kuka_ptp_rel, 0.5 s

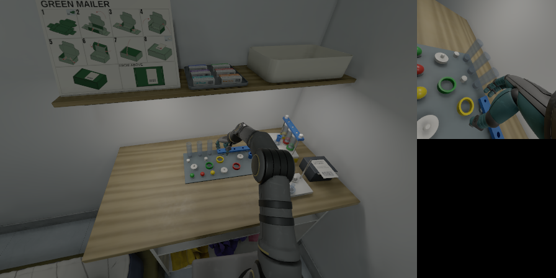R joints 11 49 8 68 30 38 -61, 648 7 95, 0 -1 -100, 83 55 0, 55, tips 13 6 105, 18 73 105, 3 73 105. Torso joints 527. Base. Camera 25 150 710, 76 -8 -64, -10 -99 0

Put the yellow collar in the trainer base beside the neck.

PTP_REL {A1 -0.67, A2 4.65, A3 -0.85, A4 -2.35, A5 3.12, A6 -0.44, A7 -5.75}
GRIP(55.0)
